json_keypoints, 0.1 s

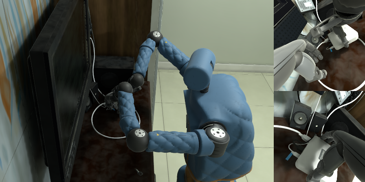R 524 -256 867, 8 0 -100, 60 -80 5, 96, tips 17 -11 122, 30 113 119, 6 111 123, -18 111 119. L 539 -92 935, -4 -5 -100, -66 75 -1, 33, tips 17 -22 123, 26 -71 125, 6 -71 124, -13 -40 67. Camera 456 1276 1988, -1 -82 -57, -100 -1 3
{"right": {"points": [514.6, -256.0, 986.8, 489.6, -209.2, 864.6, 559.0, -302.1, 869.9], "thumb": [17.2, -11.4, 121.7], "index": [29.8, 112.5, 118.9], "middle": [5.6, 111.2, 123.2], "ring": [-18.4, 111.0, 119.2]}, "left": {"points": [543.7, -85.4, 1054.3, 521.5, -72.0, 934.2, 556.2, -111.8, 934.9], "thumb": [17.0, -22.1, 123.2], "index": [25.7, -71.2, 124.7], "middle": [5.6, -71.5, 124.3], "ring": [-13.1, -40.2, 66.6]}}

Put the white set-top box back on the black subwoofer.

{"right": {"points": [519.3, -279.4, 1020.9, 498.6, -234.0, 898.3, 560.1, -326.9, 904.3], "thumb": [17.5, 29.4, 123.3], "index": [28.7, 88.8, 124.3], "middle": [5.6, 91.4, 125.5], "ring": [-17.2, 100.5, 122.1]}, "left": {"points": [543.8, -85.5, 1054.1, 521.6, -71.9, 934.0, 556.3, -111.9, 934.7], "thumb": [16.9, -22.1, 123.2], "index": [25.4, -71.2, 124.8], "middle": [5.6, -71.8, 124.3], "ring": [-13.4, -40.0, 67.2]}}
